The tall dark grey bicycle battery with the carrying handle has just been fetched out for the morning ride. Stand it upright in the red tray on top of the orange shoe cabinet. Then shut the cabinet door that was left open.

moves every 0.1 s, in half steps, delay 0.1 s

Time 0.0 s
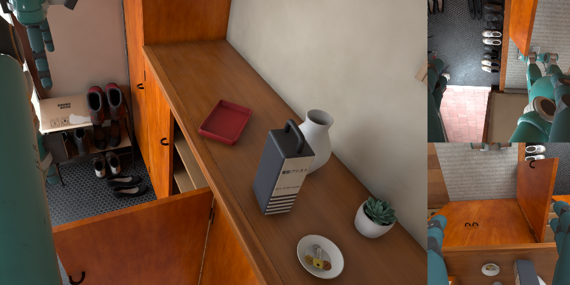C542 R454593315499600500462500593126t500425646i512574647m488574647e477561249 L423586403500600500537500407126t500575645i512426647m488426647e361564382

hold
L507514502501500496500e492514518
L520536505503502487500e482536542
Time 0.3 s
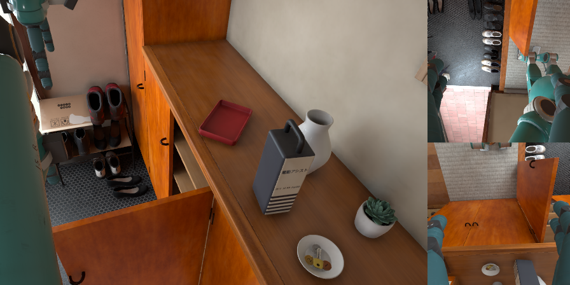C542 R454593315499600500462499593126t500425646i512574647m488574647e477561249 L423587403502600500537500407126t500575645i512426647m488426647e360566383

L533560510505502478500
L547580513505502470500
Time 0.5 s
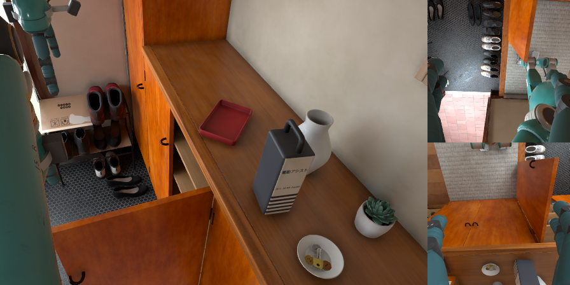C542 R454593315499600500462500593126t500425646i512574647m488574647e477561249 L427594404509600502536499407126t500575645i512426647m488426647e357571389

L556586509508504465500
L566584506509504463500e471560538
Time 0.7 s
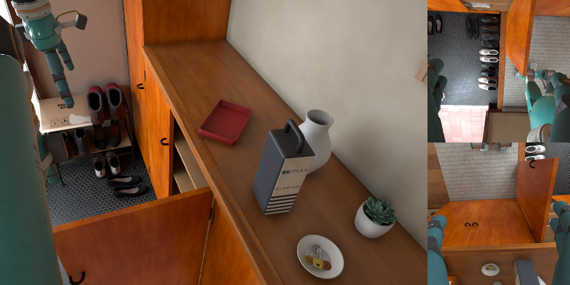C542 R454593315499600500462500593126t500425646i512574647m488574647e477561249 L434603405522597505534497406126t500575645i512426647m488426647e354579395

L572578500509504463500e474540521
L576572497507504463500e480526509
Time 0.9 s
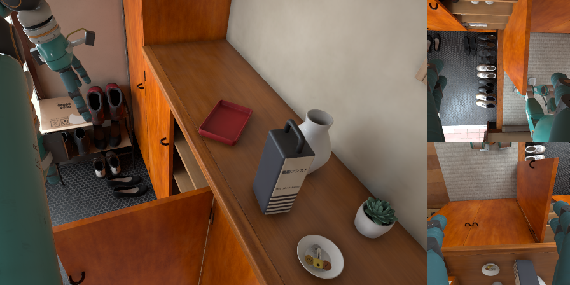C542 R454593315499600500462500593126t500425646i512574647m488574647e477561249 L442612405536593508532496405126t500575645i512426647m488426647e351583397

L580564496509504463500
L583560495511502462500
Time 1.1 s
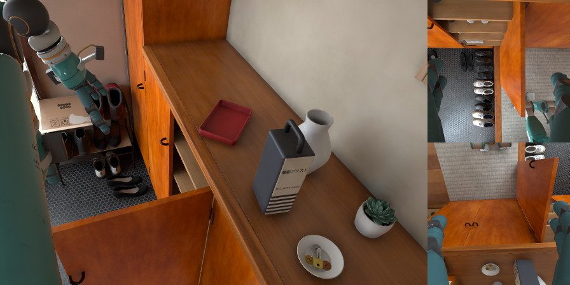C542 R454593315499600500462500593126t500425646i512574647m488574647e477561249 L451619404548587510529495405126t500575645i512426647m488426647e350585398

L589550492511502462500
L592544489510502465500
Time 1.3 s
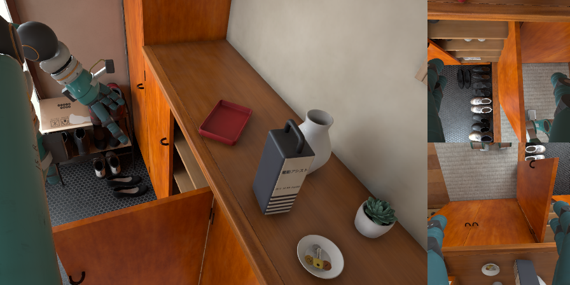C542 R454593315499600500462500593126t500425646i512574647m488574647e477561249 L461624403560579513527495404126t500575645i512426647m488426647e352587400

L595538484512502464500
L600532481512504464500
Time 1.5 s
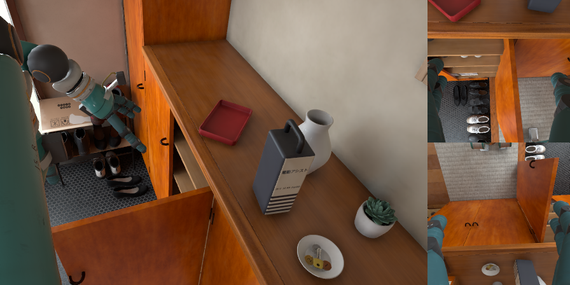C542 R454593315499600500462500593126t500425646i512574647m488574647e477561249 L472628402570570515526495404126t500575645i512426647m488426647e357589404

L604524478512504464500
L604516478512502464500
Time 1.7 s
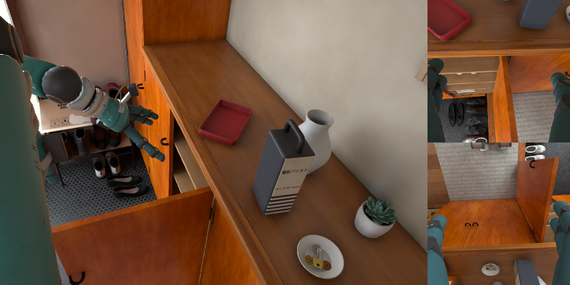C542 R454593315499600500462500593126t500425646i512574647m488574647e477561249 L483631399579560516523496403126t500575645i512426647m488426647e365598411

L605508475510500465500e611642556
Re500498498 L607500473510500465500e615626531
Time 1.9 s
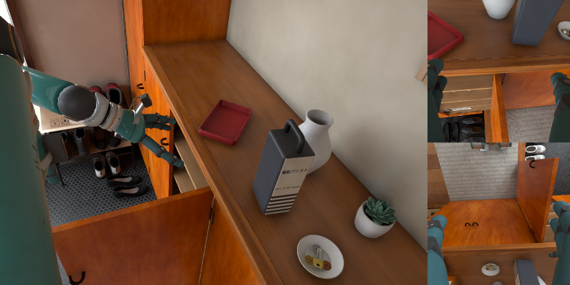C542 R454593315499600500462500593126t500425646i512574647m488574647e477561249 L495631396586548518522496403126t500575645i512426647m488426647e378614418

L606496469512500466500
L606494469511500468500
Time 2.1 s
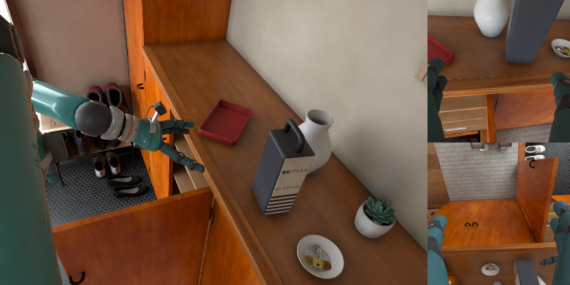C542 R454593315499600500462500593126t500425646i512574647m488574647e477561249 L507631392591536519521497402126t500575645i512426647m488426647e390626419

L601488468509500471500
L599486469510500473500
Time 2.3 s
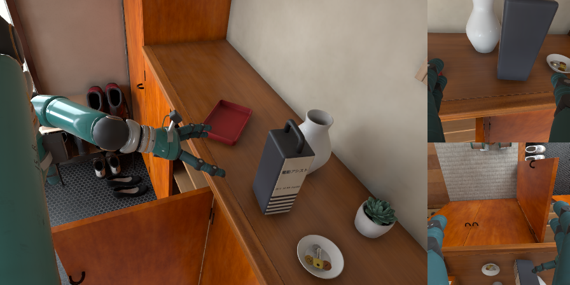C542 R454593315499600500462500593126t500425646i512574647m488574647e477561249 L518629389595526520521498402126t500575645i512426647m488426647e402635417

L582486473508500475500
L561488478506500482500
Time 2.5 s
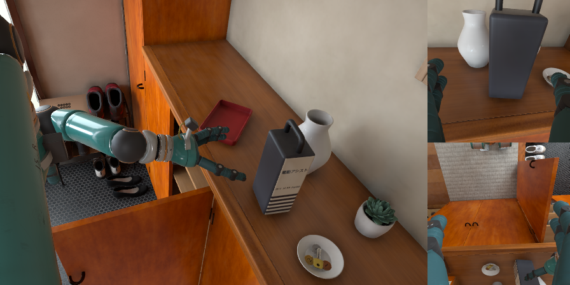C542 R454593315499600500462500593126t500425646i512574647m488574647e477561249 L528627385597517520521499402126t500575645i512426647m488426647e412641413

L534492489503500489500
L512498497503500495500
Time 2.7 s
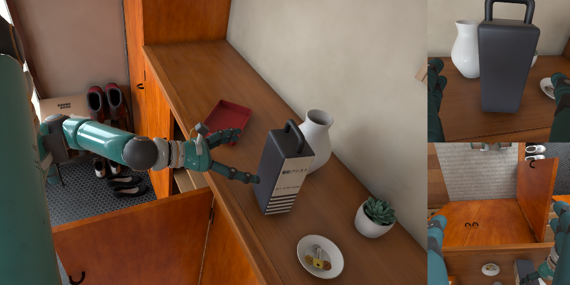C542 R454593315499600500462500593126t500425646i512574647m488574647e477561249 L532626384597512521521500402126t500575645i512426647m488426647e416643411

hold
L500500502
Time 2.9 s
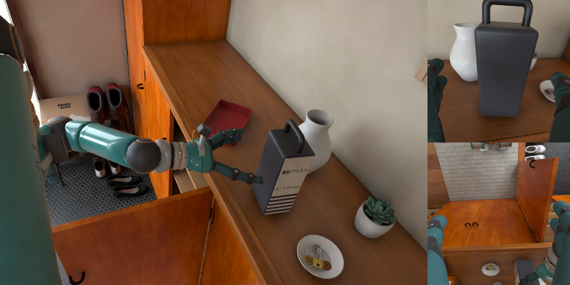C542 R454593315499600500462500593126t500425646i512574647m488574647e477561249 L532626384597511521521500402126t500575645i512426647m488426647e416644411

L500500502
Lt500499500i500501500m500501500
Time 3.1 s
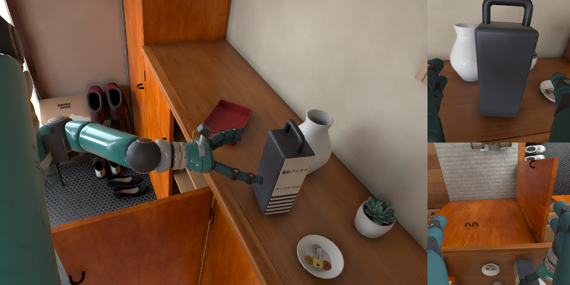C542 R454593315499600500462500593126t500425646i512574647m488574647e477561249 L532626384597511521521500402126t500575645i512426647m488426647e416644411

L510494499499500502500t500498501
L530484497498502507500t500491503i500507502m500507502
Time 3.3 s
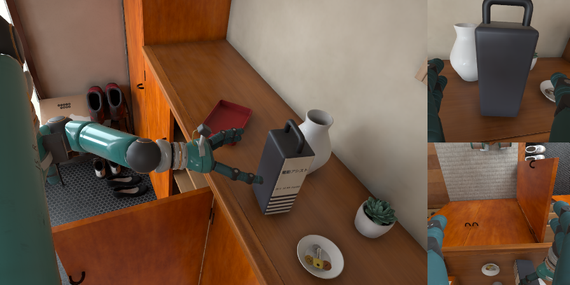C542 R454593315499600500462500593126t500425646i512574647m488574647e477561249 L533625384597512521521500402126t500574646i512427647m488427647e417643411

L551486499498502509500t500496500i500504500m500504500
L565496504t500494502i500505502m500505502
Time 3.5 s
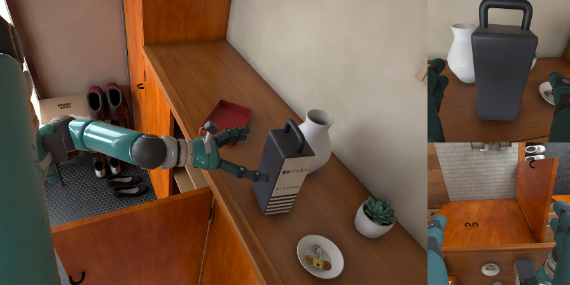C542 R454593315499600500462500593126t500425646i512574647m488574647e477561249 L538624384597515520520500402121t500569647i512431648m488431648e421641409

L566504510499500502500t500487503i500511503m500511503
L554506511t500499500i500501500m500501500
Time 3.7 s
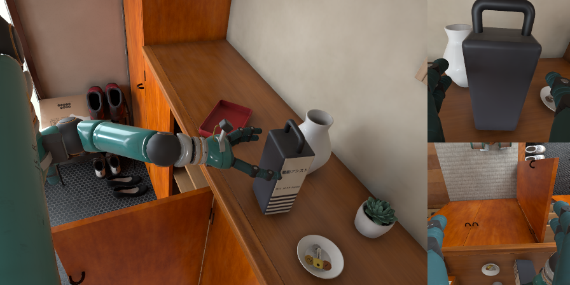C542 R454593315499600500462500593126t500425646i512574647m488574647e477561249 L546624385597517520520500402116t500566648i512433649m488433649e426641406

L544504510t500494501i500506501m500506501
L537504507t500509496i500493497m500493497
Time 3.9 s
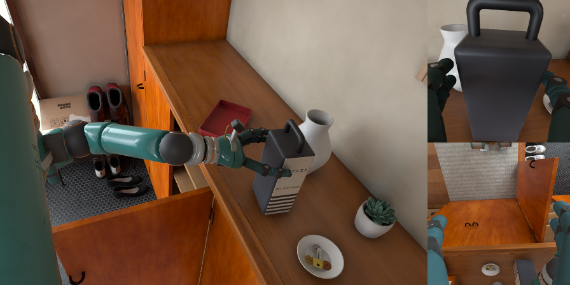C542 R454593315499600500462500593126t500425646i512574647m488574647e477561249 L551625386597517519520500402111t500564648i512436649m488436649e430641404

L526502506t500500499i500500499m500500499
Lt500507497i500495498m500495498
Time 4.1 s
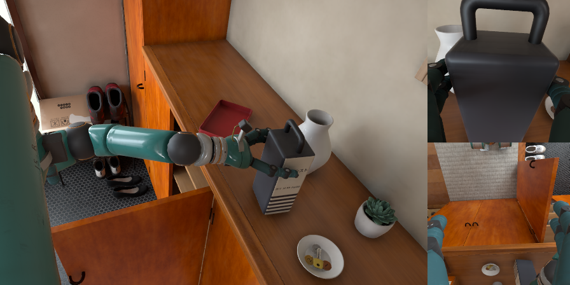C542 R454593315499600500462500593126t500425646i512574647m488574647e477561249 L554625386597517519520500402116t500567647i512434648m488434648e432641403

hold
Lt500503499i500498499m500498499
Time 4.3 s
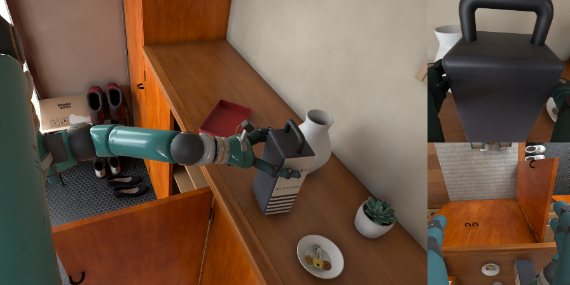C542 R454593315499600500462500593126t500425646i512574647m488574647e477561249 L554625386597517519520500402119t500569646i512433647m488433647e432641403

Lt500489499i500508499m500508499
Lt500486500i500511500m500511500
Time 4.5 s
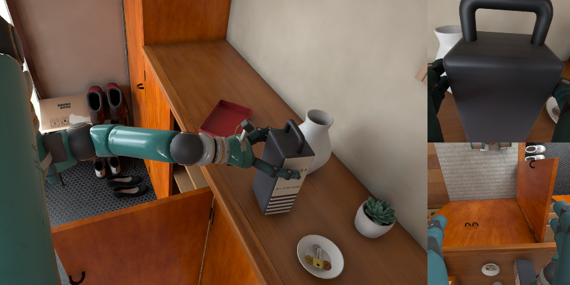C542 R454593315499600500462500593126t500425646i512574647m488574647e477561249 L554625386597517520520500402117t500568646i512434647m488434647e432641403

Li500511500m500511500
Lt500497500i500511500m500511500
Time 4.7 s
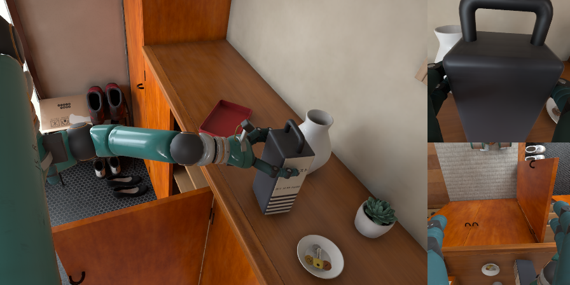C542 R454593315499600500462500593126t500425646i512574647m488574647e477561249 L554625386597517519520500402100t500559645i512442647m488442647e432641403

Lt500507500i500511500m500511500
Lt500500501i500502500m500502500
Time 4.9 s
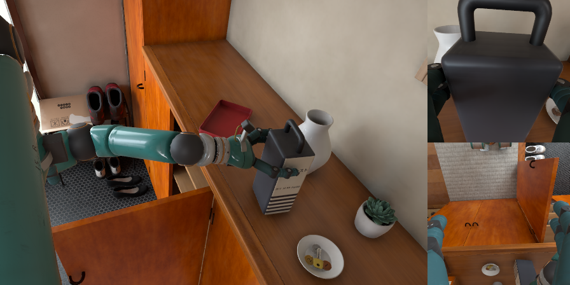C542 R454593315499600500462500593126t500425646i512574647m488574647e477561249 L554625386597517520520500402098t500561645i512446647m488446647e432641403

Lt500486502i500507501m500507501
Lt500471502i500512501m500512501
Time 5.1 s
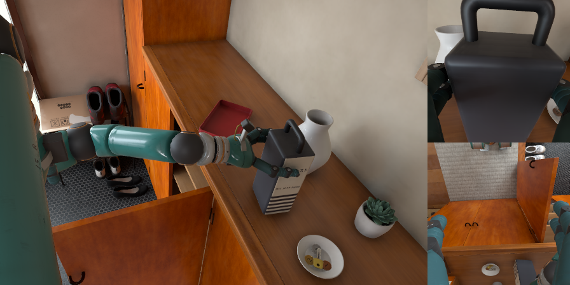C542 R454593315499600500462500593126t500425646i512574647m488574647e477561249 L554625386597517519520500402098t500561646i512447647m488446647e432641403

Lt500472501i500516501m500517501
Lt500472499i500523499m500523499
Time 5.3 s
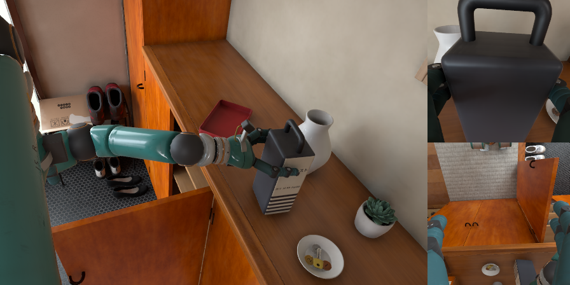C542 R454593315499600500462499593126t500425646i512574647m488574647e477561249 L554625386597517520520500402095t500557647i512445647m488445647e432641403

Li500524499m500524499
hold
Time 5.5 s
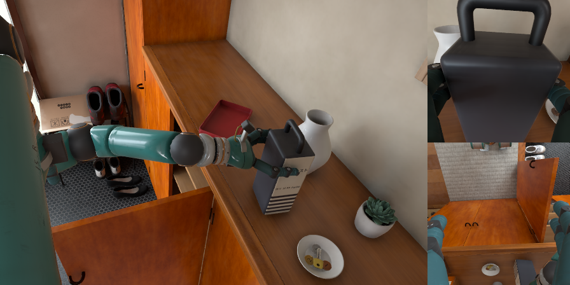C542 R454593315499600500462500593126t500425646i512574647m488574647e477561249 L554625386597517519520500402094t500557646i512446647m488446647e432641402

hold
L499488502
L497470505
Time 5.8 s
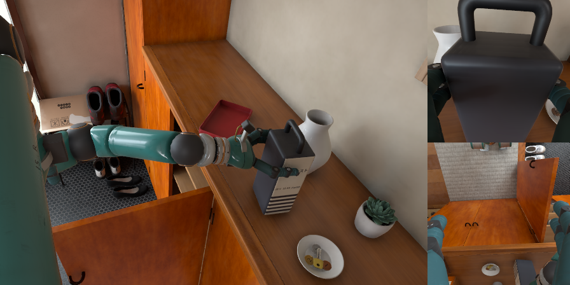C542 R454593315499600500462499593126t500425646i512574647m488574647e477561249 L554625386597517519520500402094t500558646i512446647m488446647e432640402

L497444505
L497418503e507452502
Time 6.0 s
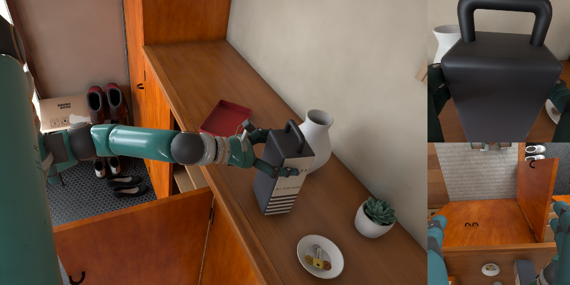C542 R454593315499600500462500593126t500425646i512574647m488574647e477561249 L555624387596519520520500402094t500557646i512446647m488446647e433638403

L492414502
L486436510
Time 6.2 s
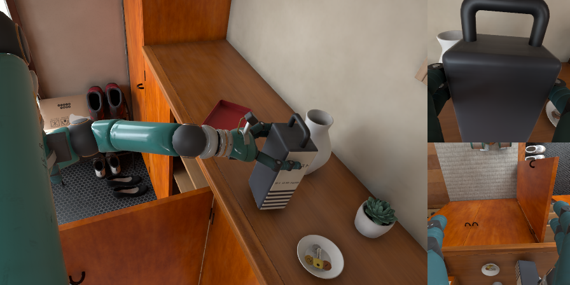C542 R454593316499600500462500593126t500425646i512574647m488574647e477561249 L555616387596518519520500402094t500557646i512446647m488446647e433633403

L489466513
hold
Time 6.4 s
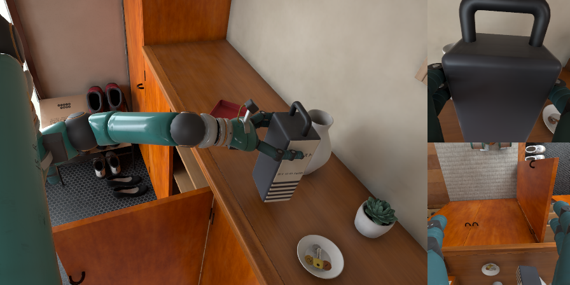C542 R454592315499600500462500593126t500425646i512574647m488574647e477561249 L553612389596518520520500402094t500557646i512446647m488446647e432631404

L496488499
hold
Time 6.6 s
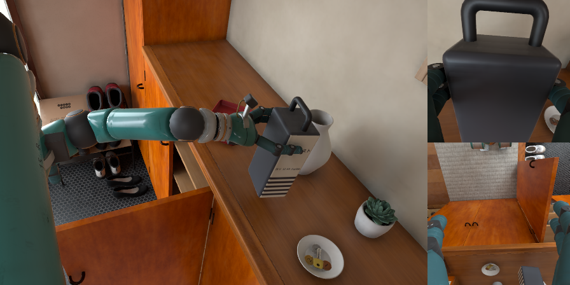C542 R454593316499600500462500593126t500425646i512574647m488574647e477561249 L553612390596518520520500402094t500557646i512446647m488446647e432631404

hold
hold
